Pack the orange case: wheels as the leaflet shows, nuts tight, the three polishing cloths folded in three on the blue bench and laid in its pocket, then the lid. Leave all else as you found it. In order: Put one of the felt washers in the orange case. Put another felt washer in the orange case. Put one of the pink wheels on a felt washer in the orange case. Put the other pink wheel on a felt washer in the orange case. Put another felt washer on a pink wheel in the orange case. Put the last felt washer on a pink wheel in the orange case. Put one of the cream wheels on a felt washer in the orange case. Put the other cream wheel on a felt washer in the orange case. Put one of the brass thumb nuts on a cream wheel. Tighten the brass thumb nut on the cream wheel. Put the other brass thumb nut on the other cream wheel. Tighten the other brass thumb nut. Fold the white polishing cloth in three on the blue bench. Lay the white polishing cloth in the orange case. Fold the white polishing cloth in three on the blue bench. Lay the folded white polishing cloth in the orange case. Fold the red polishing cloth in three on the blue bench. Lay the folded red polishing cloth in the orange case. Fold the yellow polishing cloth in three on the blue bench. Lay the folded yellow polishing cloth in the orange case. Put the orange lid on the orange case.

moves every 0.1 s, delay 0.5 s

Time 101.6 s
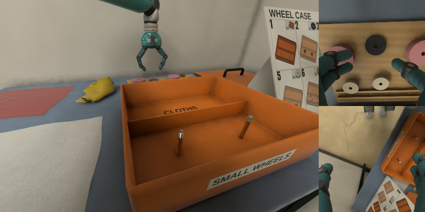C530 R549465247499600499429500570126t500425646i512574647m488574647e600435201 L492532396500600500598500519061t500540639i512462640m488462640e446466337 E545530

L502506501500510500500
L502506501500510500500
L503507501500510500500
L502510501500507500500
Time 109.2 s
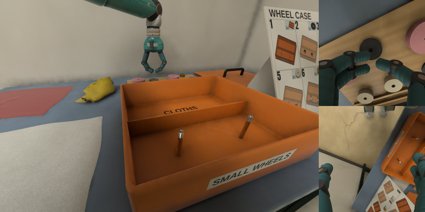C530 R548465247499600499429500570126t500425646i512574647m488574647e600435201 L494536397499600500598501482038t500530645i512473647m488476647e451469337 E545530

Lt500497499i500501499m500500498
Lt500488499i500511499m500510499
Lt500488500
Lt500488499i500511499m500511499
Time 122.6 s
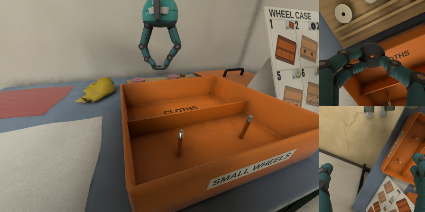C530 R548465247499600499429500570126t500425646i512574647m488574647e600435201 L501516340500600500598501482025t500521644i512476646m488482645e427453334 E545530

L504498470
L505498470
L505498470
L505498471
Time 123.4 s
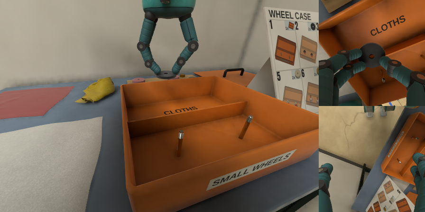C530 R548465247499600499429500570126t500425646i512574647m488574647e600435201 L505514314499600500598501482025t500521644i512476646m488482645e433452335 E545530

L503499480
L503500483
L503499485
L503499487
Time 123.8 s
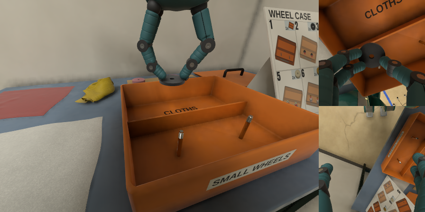C530 R548465247499600499429500570126t500425646i512574647m488574647e600435201 L507513301499600500598501482025t500521644i512476646m488482645e443453336 E545530

L502499489
L501500492
L501500494
hold
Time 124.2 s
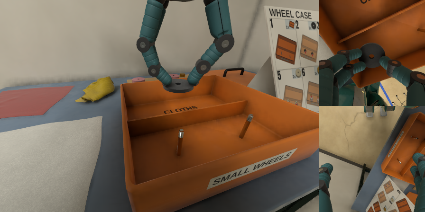C530 R548464247500600499429500570126t500425646i512574647m488574647e600434201 L508513292500600500598500482025t500521644i512476646m488482645e448451336 E545530

hold
L500500500
hold
hold
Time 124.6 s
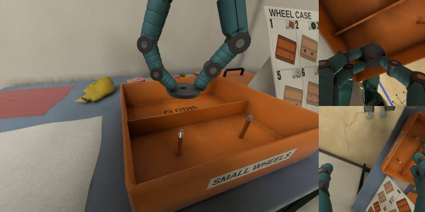C530 R548465247499600499429500570126t500425646i512574647m488574647e600434201 L509512288500600500598500482025t500521644i512476646m488482645e451451336 E545530

L501503499
L501507498
L500512497
L500516497501500500500
L501518498
L501518498
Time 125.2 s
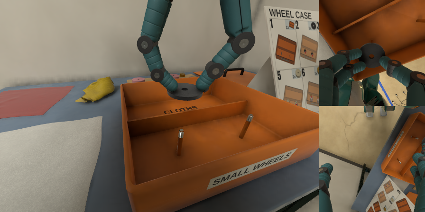C530 R548465247499600499429500570126t500425646i512574647m488574647e600434201 L509513287500600500598500482025t500521644i512476646m488482645e452451336 E545530

L500517499
L500516500
L500514500
L500510500
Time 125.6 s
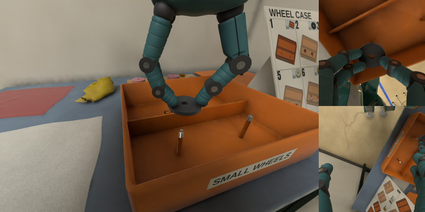C530 R548465247499600499429500570126t500425646i512574647m488574647e600434201 L510518286500600500598500482025t500521644i512476646m488482645e454454336 E545530

hold
hold
hold
L500501500
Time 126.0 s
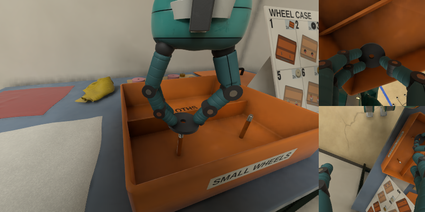C530 R548465247499600499429500570126t500425646i512574647m488574647e600434201 L510526286500600500598500482025t500521644i512476646m488482645e456459336 E545530

L499502500
L499503500
L500503500
L500503500
L500503500
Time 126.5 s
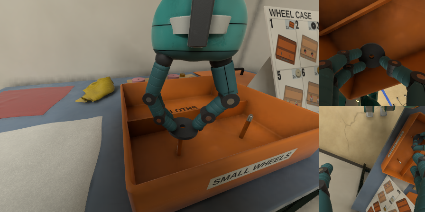C530 R548465247499600499429500570126t500425646i512574647m488574647e600434201 L510527286500600500598500482025t500521644i512476646m488482645e456460337 E545530

L500503500
L500503500
L500503500
L500503500
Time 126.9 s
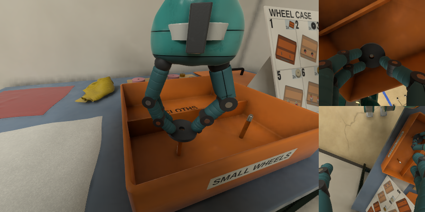C530 R548465247499600499429500570126t500425646i512574647m488574647e600434201 L509529286500600500598500482025t500521644i512476646m488482645e456461337 E545530

L500503500
L500503500
L500502500
L500501500
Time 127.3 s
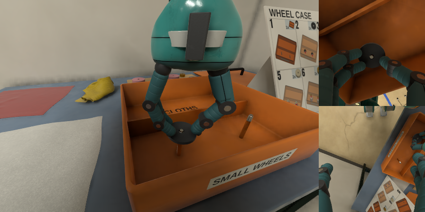C530 R548465247499600499429500570126t500425646i512574647m488574647e600434201 L509530286500600500598500482025t500521644i512476646m488482645e456462337 E545530

hold
hold
hold
L500502500
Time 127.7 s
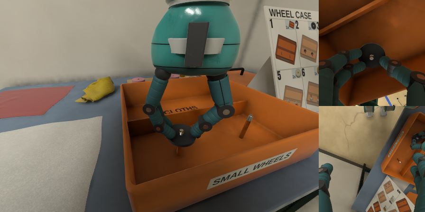C530 R548465247499600499429500570126t500425646i512574647m488574647e600434201 L509531286500600500598500482025t500521644i512476646m488482645e456463337 E545530

L500504500
L500506500
L500506500
L500505500
L500505500
L500505500
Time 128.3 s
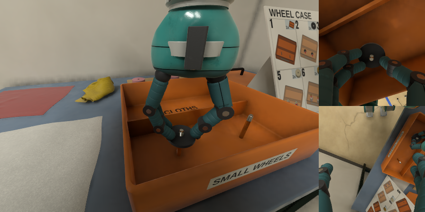C530 R548465247499600499429500570126t500425646i512574647m488574647e600434201 L509532286500600500598500482025t500521644i512476646m488482645e456464337 E545530

L500505500
L500505500
L500505500
L500505500e500500499
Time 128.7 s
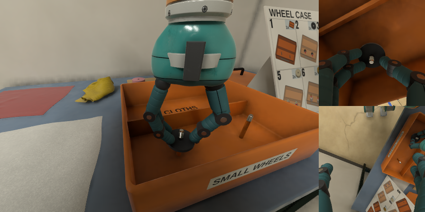C530 R548465247499600499429500570126t500425646i512574647m488574647e600434201 L509534286500600500598500482025t500521644i512476646m488482645e456465337 E545530

L500506500e500500499
L501505500e500502500
L500506500t500496499i500506499m500499501e501504501
L500505501
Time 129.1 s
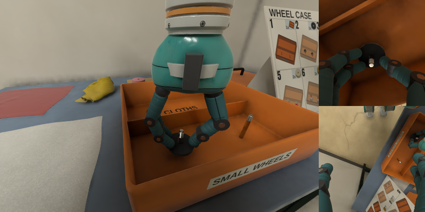C530 R548465247499600499429500570126t500425646i512574647m488574647e600434201 L509537286500600500598500482025t500521644i512476646m488482645e456466337 E545530

L500505501
L500505500i500506498
L500505500
L500505500
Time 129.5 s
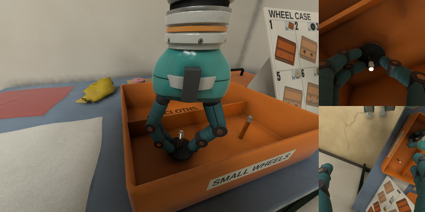C530 R549465247499600499429500570126t500425646i512574647m488574647e600435201 L510540286500600500598500482025t500521644i512476646m488482645e457468337 E545530

L500505500
L500505500
L500505500
L500500500m500501500
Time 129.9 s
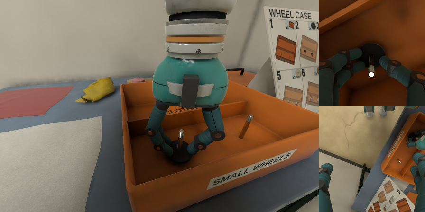C530 R548465247499600499429500570126t500425646i512574647m488574647e600434201 L509541286500600500598500482025t500521644i512476647m488481646e457469337 E545530

Lt500495498i500507498m500501500
hold
hold
hold
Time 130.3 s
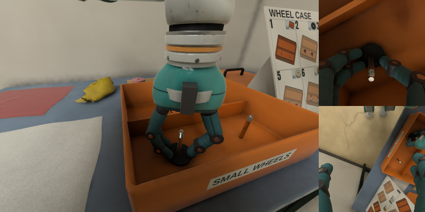C530 R548465247499600499429500570126t500425646i512574647m488574647e600434201 L509543286500600500598500482025t500521645i512476646m488481645e457470337 E545530

hold
hold
Lt500500499i500502499m500496500
Lt500509501i500494500m500488501
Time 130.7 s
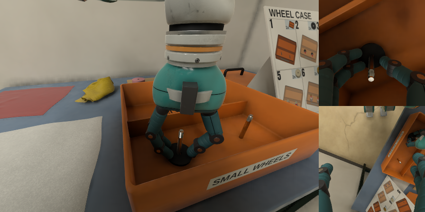C530 R548465247499600499429500570126t500425646i512574647m488574647e600435201 L509543286500600500598500482025t500521644i512476646m488482645e457470337 E545530

Lt500515501i500489500m500483501
Li500488501m500484502
Lm500490501
Lt500504500
Lm500499500
hold
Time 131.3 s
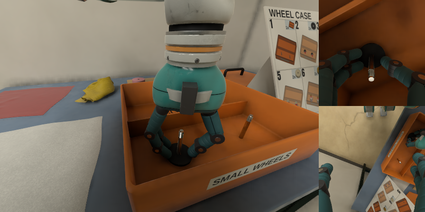C530 R548465247499600499429500570126t500425646i512574647m488574647e600435201 L509543286500600500598500482033t500525645i512474646m488476645e457470337 E545530

hold
L500499500
L500494500
L500489500
L500483499
L500479500
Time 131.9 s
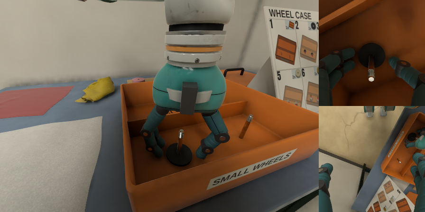C530 R548465247499600499429500570126t500425646i512574647m488574647e600435201 L509543286500600500598500482056t500537645i512464647m488464647e457470337 E545530

L500477500
L500477500
L500481500
L500487500
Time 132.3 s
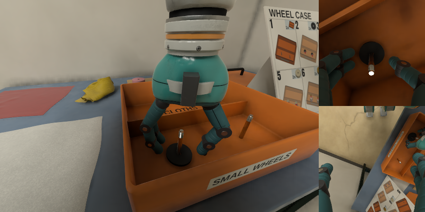C530 R548465247499600499429500570126t500425646i512574647m488574647e600435201 L509540286500600500598500482056t500537645i512464647m488464647e457469337 E545530

L500493500
L500498500
hold
hold
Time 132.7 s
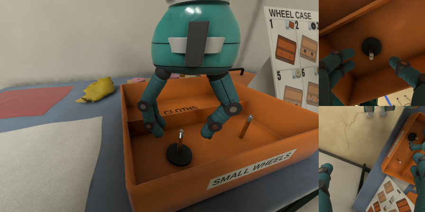C530 R548465247499600499429500570126t500425646i512574647m488574647e600434201 L510529286500600500598500482056t500537645i512464647m488464647e456461337 E545530

L500496500
L499491501
L499485502
L500482504
L501482508
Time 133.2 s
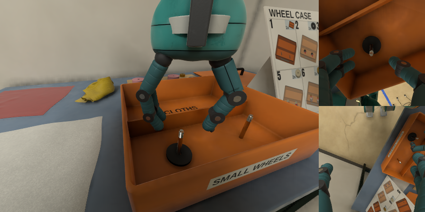C530 R548465247499600499429500570126t500425646i512574647m488574647e600435201 L510527286500600500598500482056t500537645i512464647m488464647e456460337 E545530

L501484514
L503488524e484490500
L505493533
L507497539
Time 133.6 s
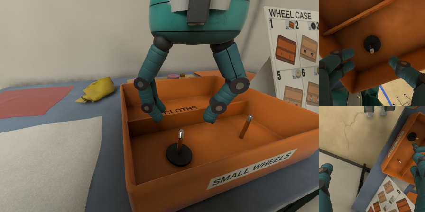C530 R548465247499600499429500570126t500425646i512574647m488574647e600434201 L509521287500600500598500482056t500537645i512464647m488464647e454457336 E545530

L508499543
L508500545
L508499544500500500500
L508499544
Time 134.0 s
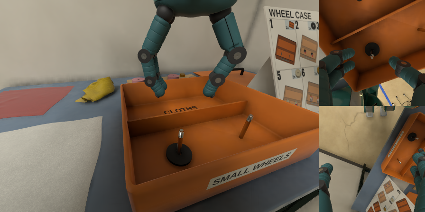C530 R548465247499600499429500570126t500425646i512574647m488574647e600435201 L510516295500600500598500482056t500537645i512464647m488464647e450454336 E545530

L507499544
L507500544
L508499543
L508499543500500501500
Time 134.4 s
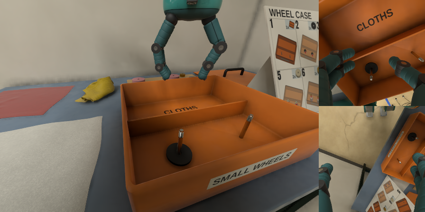C530 R548464247499600499429500570126t500425646i512574647m488574647e600434201 L514516314500600500598500482056t500537645i512464647m488464647e443454336 E545530

L508500543e512500500
L508500543
L509499543
L507505542
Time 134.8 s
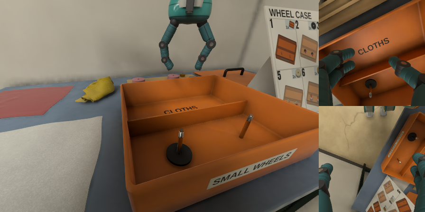C530 R548464247499600499429500570126t500425646i512574647m488574647e600434201 L518515336500600500598500482056t500537645i512464647m488464647e443456337 E545530

L506511539
L505519535
L505523531
L504523526
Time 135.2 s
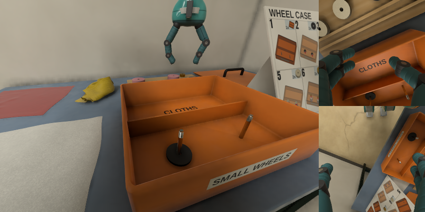C530 R548465247499600499429500570126t500425646i512574647m488574647e600434201 L521515355499600499598501482056t500537645i512464647m488464647e449457337 E545530

L503521523
L502518519500500500500
L502515515
L502511511
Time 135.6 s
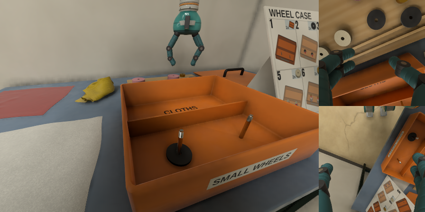C530 R548465247499600499429500570126t500425646i512574647m488574647e600434201 L524521369499600500598501482056t500537645i512464647m488464647e456460337 E545530

L501508508
L501504504
hold
hold
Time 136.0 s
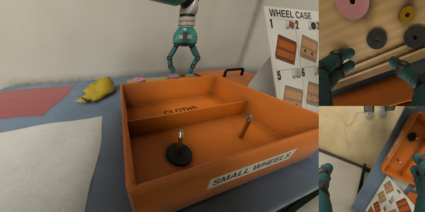C530 R548465247499600499429500570126t500425646i512574647m488574647e600434201 L525530380499600500598500482056t500537645i512464647m488464647e466467335 E545530

L500500500
hold
hold
L504509501
